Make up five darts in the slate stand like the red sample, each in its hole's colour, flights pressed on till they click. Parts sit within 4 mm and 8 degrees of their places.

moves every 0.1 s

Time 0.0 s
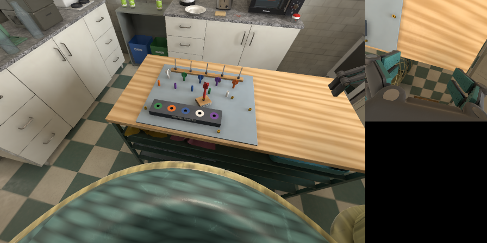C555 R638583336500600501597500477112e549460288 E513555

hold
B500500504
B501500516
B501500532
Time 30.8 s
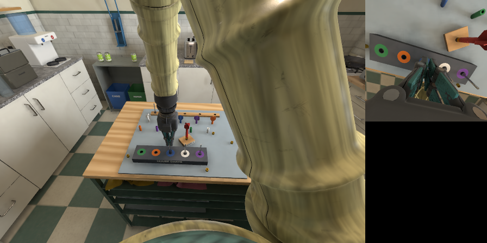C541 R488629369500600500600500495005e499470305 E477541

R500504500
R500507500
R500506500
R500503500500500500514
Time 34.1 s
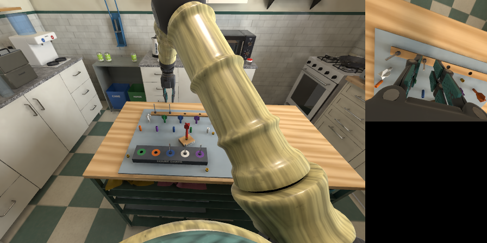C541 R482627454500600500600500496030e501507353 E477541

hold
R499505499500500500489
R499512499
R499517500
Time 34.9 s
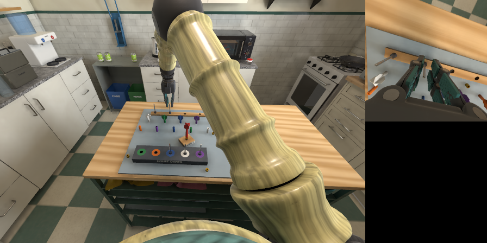C541 R482635454500600500600500496019e500512355 E477541

hold
hold
R500500500500500500481
hold
hold
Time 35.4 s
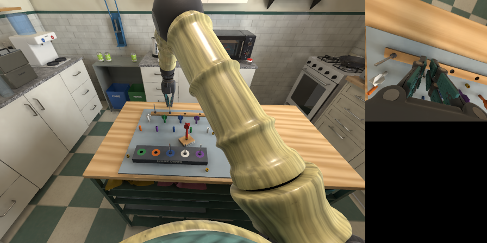C541 R482636454500600500600500495005e500512355 E477541

hold
hold
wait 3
R499489500
R499478499
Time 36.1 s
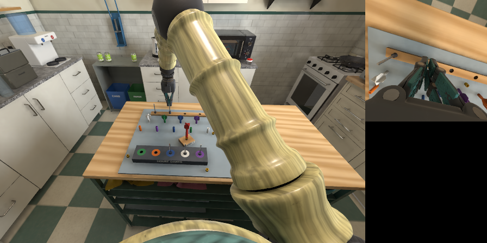C541 R482633454500600500600500496005e501511354 E477541

R499469493
R498466484
R495469469
R493475455
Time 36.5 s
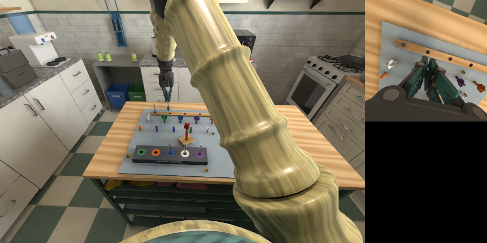C541 R481619444500600501600500495005e500499346 E477541

R492483445e489466459
R492490441
R492497440
R492501440
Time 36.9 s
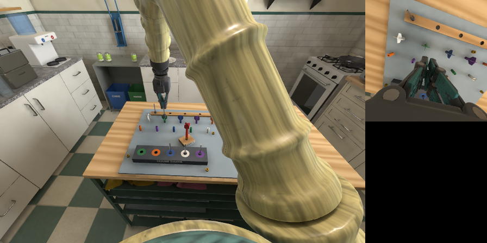C541 R477616418500600501600500495005e496485327 E477541

R492504439e505476469
R491505438e507477470
R492506440e509480474
R492507443e509483477
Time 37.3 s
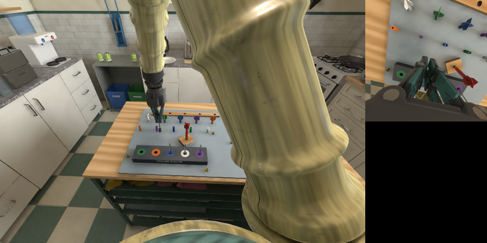C541 R473618392500600501600500495005e498475314 E477541

R493508448e505487479
R494508455e508489486
R494507464e508492491
R496505473e502495491
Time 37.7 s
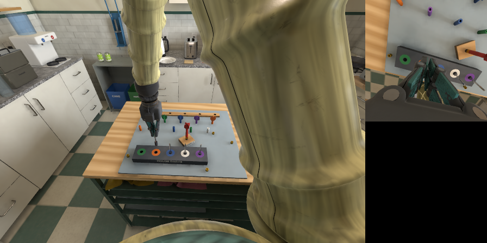C541 R471621374500600501600500495005e501469306 E477541

R497504482e499497494
R498503488e499498497
Re500499498
R500500499
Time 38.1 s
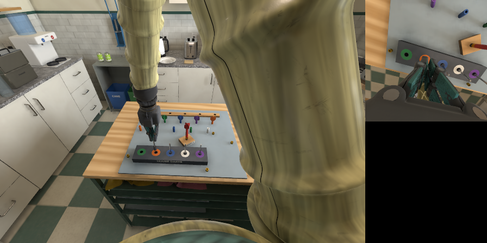C541 R470622369500600500600500495005e500469303 E477541

hold
hold
hold
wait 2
R500505500
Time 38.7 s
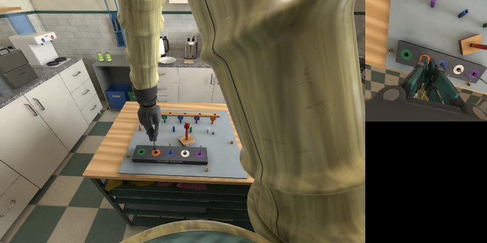C541 R470622369500600500600500495005e500469303 E477541

R499511500
R499512500
R500511500
R501509499
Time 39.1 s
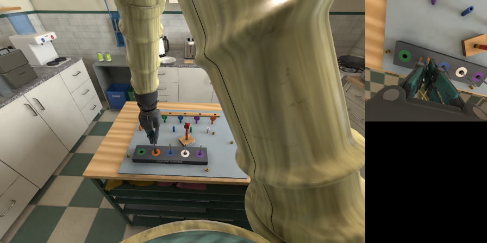C541 R470628369500600500600500495005e499471307 E477541

R500507499
R500504500
R500502500
hold
hold
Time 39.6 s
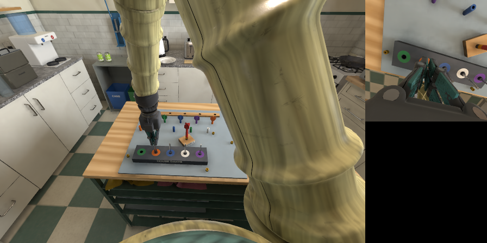C541 R470629369500600500600500495005e498472308 E477541

R500503500
R500506500
R500506500
R500504500500500500514
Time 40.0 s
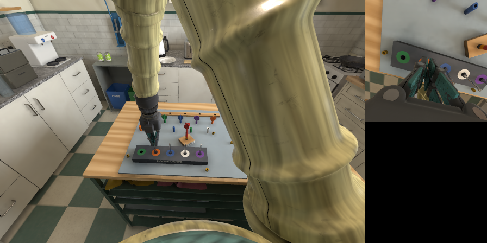C541 R470631369500600500600500495005e497473310 E477541

hold
hold
hold
hold
hold
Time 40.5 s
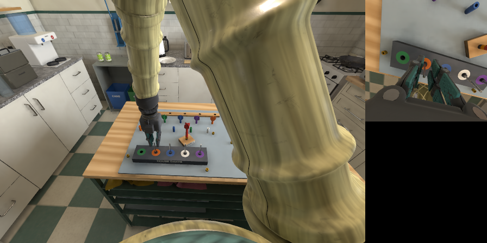C541 R470632369500600500600500495020e497473310 E477541

R499492499
R499484501
R499481508
R498482518500500500510
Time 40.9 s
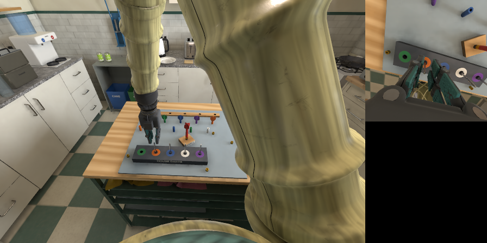C541 R470626371500600500600500495020e499471307 E477541

R495486534
R492491547
R491495555
R491498558
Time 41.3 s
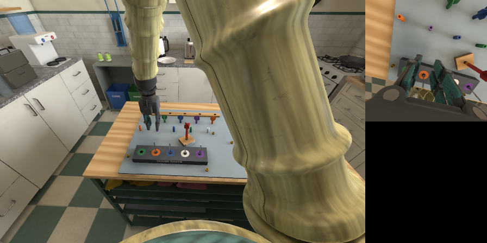C541 R467621390500600499600500495030e499475315 E477541

R491501559
R491503560
R491504560
R491505560
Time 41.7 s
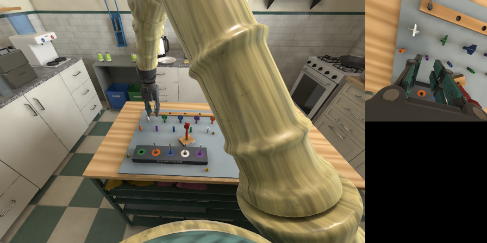C541 R463622416500600499600500495030e498487332 E477541

R491505559
R491506557
R492506551
R493506545
